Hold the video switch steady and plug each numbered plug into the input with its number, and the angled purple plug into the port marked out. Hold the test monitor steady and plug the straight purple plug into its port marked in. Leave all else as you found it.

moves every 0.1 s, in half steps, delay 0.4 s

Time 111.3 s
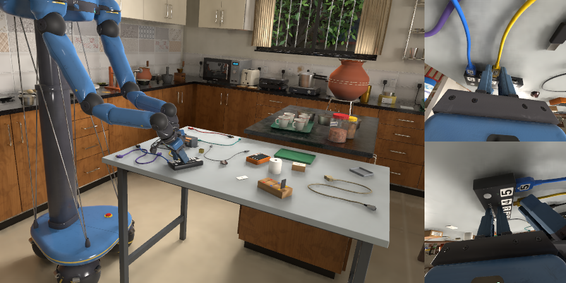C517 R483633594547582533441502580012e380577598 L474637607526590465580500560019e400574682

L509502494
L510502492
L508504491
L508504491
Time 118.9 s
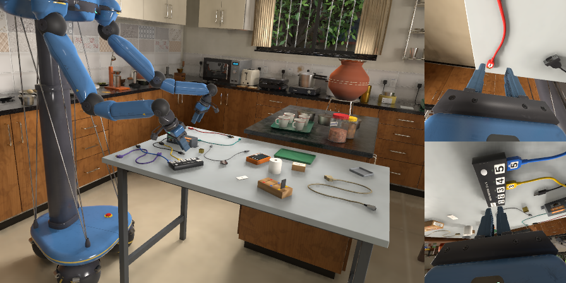C517 R483619594545583533440500580013e380577598 L484627748463591520451500413044e428561725

hold
L499498502
L496496502
hold
L497498501
hold
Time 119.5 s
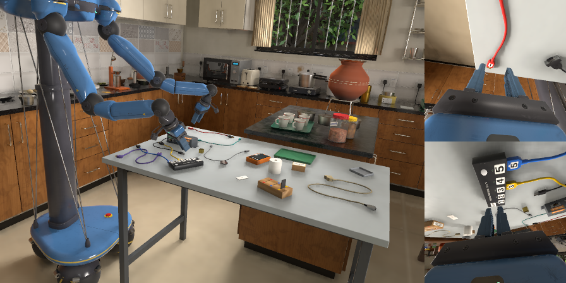C517 R483619594545583533440500580013e380577598 L484627748463590521451500413044e428561725

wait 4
L494510506500508500497
L487522513500516500491
L483530520498522499500
L481534523497524501500
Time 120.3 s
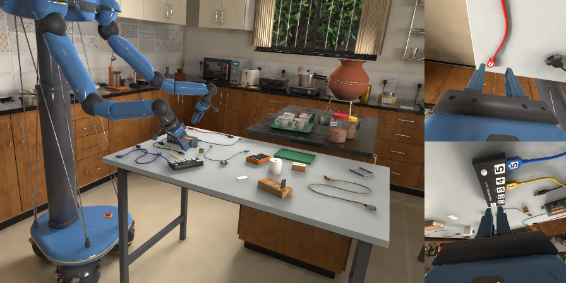C517 R483619594545583533440500580013e380577598 L484626748463590521451500413044e427562725

L483534520500516500500
L487530513500508500500
L490524508
L491522506
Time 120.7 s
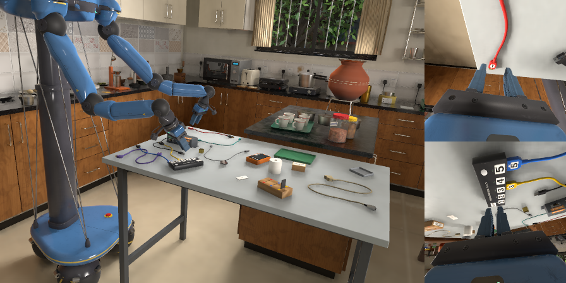C517 R483619594545583533440500580013e380577598 L482631751466591524442500419034e424565725

L493512503
hold
hold
L500500500500500500465
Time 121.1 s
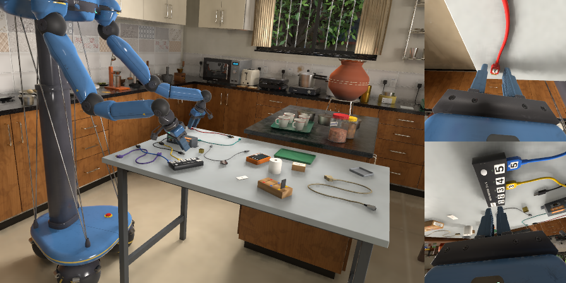C517 R483619594545583533440500580013e380577598 L479637754467591526435499424035e421568726

hold
hold
hold
hold
hold
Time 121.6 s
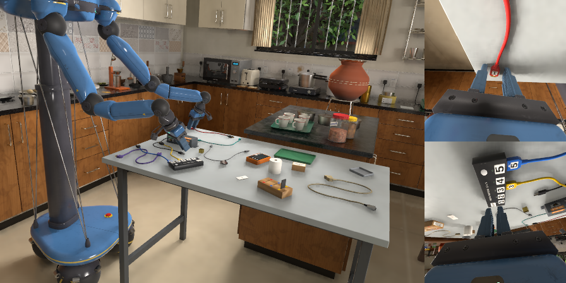C517 R483619594545583533440500580013e380577598 L478639755467591527435499424034e420568726

hold
hold
R512506507 L500482500
R527516514 L503460502499504497500
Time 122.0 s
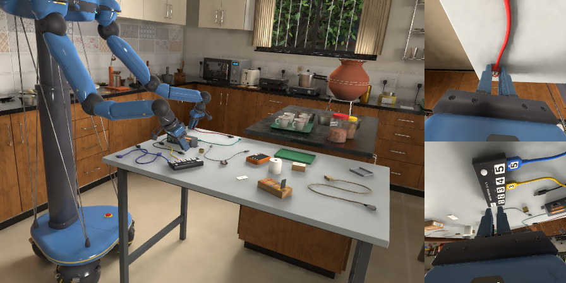C517 R483619594545583533440500580013e380577598 L478639755467591527435499424019e420568726

R539524521500502500500 L514438511500512493500
R545526526 L524420517498518487500
R539522524 L534406521497526482500
R527514517 L544396525499534478500
R512506507 L547390522500538477500
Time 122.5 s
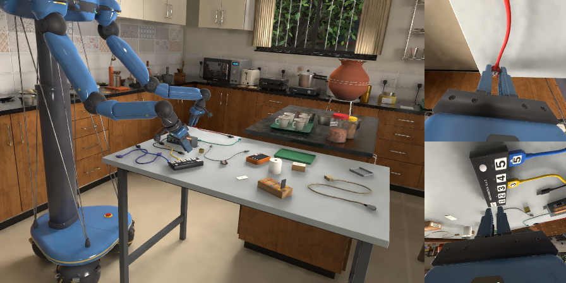C517 R487622596545583533440500580013e382575598 L479633755470591527433500425019e419569726

L545388518500540477500
L544392513505542477500
L543394506507544476500
R500500500 L543400496507544476500
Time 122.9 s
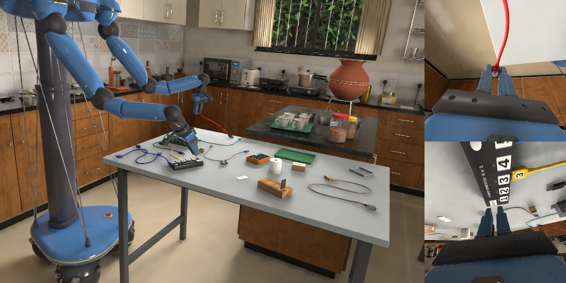C517 R494626601545583533441500581013e390570599 L487612760490595531419511442019e416571727

L539406486508544479500
L534414472510544480500
L529420457513544480500
L522428441514546481500
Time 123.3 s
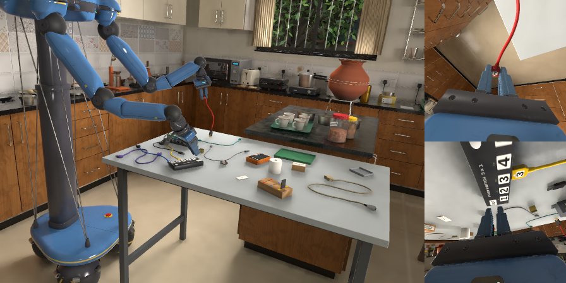C517 R494626601545583533441500581013e390570599 L497587762518593533408528472019e417570728

L516434428516546482500
L511444410519546484500
L505450397520548487500
L497460387519546488500
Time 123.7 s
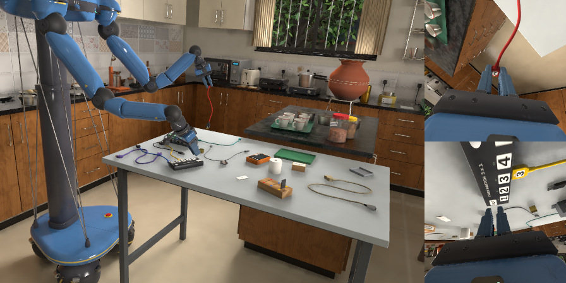C517 R495626601545583533441500581013e390570599 L504569754543585530410543507019e418570727

L490470383518542490500
L485476383519540493500
L482480384519540495500
L480486384518538497500
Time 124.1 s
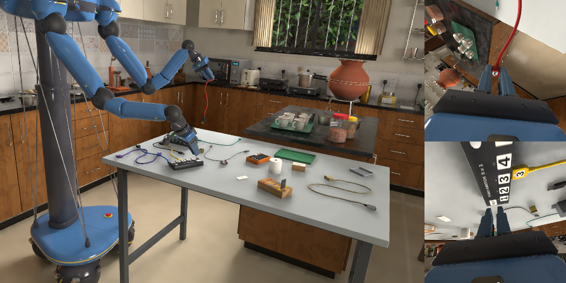C517 R494626601545583533441500581013e390570599 L506556733562575522425549545019e416572719

L476492382517538499500
L473496380519538500500
L470500381520540503500
L469506382521542504500
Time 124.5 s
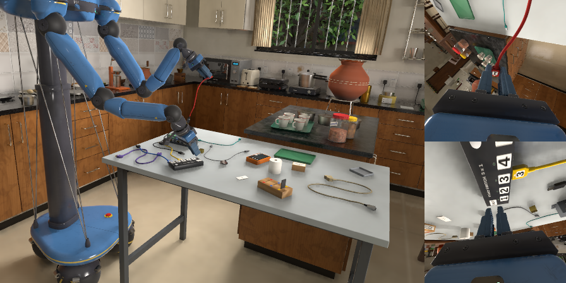C517 R494626601545583533441500581013e390570599 L502551707571569512446543572019e413574709

L467512386523542505500
L464524386522544506500
L462534390523548509500
L462544397523552512500
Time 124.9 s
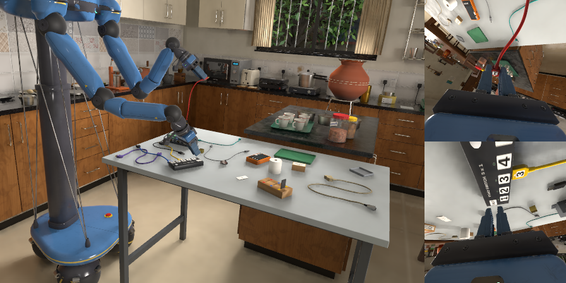C517 R494626601545583533441500581013e390570599 L496551680573568501471530591019e409575699

L463554407522552514500
L465566420520550513500
L466574430518550513500
L468580438515552514500
